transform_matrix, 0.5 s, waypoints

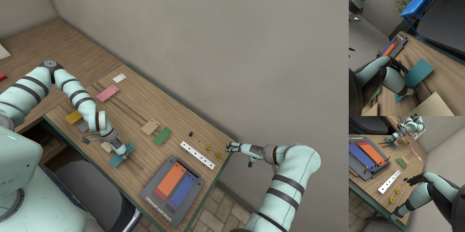R 554 -383 1025, 0 0 -100, 0 100 0, 81, tips 13 -10 103, 18 89 104, 3 90 105. L 297 14 876, 0 -1 -100, 0 100 -1, 25, tips 13 -13 104, 13 -64 105, 5 -36 59. Base. Camera 220 -240 1599, 47 24 -85, 61 -79 11
right matrix: -1.000 0.001 0.003 0.554 0.001 1.000 0.001 -0.383 -0.003 0.001 -1.000 1.025; gripper: 0.081; thumb: 0.013 -0.010 0.103; index: 0.018 0.089 0.104; middle: 0.003 0.090 0.105
left matrix: -1.000 -0.001 -0.002 0.297 -0.001 1.000 -0.012 0.014 0.002 -0.012 -1.000 0.876; gripper: 0.025; thumb: 0.013 -0.013 0.104; index: 0.013 -0.064 0.105; middle: 0.005 -0.036 0.059
base: 0.000 0.000 0.000

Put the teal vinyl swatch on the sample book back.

right matrix: -1.000 0.001 0.003 0.554 0.001 1.000 -0.001 -0.383 -0.003 -0.001 -1.000 1.025
left matrix: -1.000 -0.001 -0.002 0.302 -0.001 1.000 -0.013 -0.007 0.002 -0.013 -1.000 0.926; gripper: 0.010; thumb: 0.014 -0.030 0.102; index: 0.014 -0.049 0.102; middle: 0.005 -0.036 0.055
